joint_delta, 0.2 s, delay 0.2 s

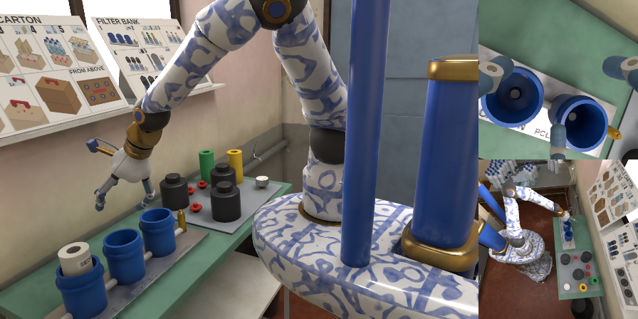R joints -96 33 -61 121 43 15 88, 458 309 200, 54 13 -83, 20 -98 -2, 88, tips 0 -52 147, 45 26 147, -45 26 146. Torso joints 566. Base. Camera -276 679 541, 64 -70 -32, -75 -66 -5

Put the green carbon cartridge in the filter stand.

R598498463523505506499501t500500500i501501500m499500500 B500500500
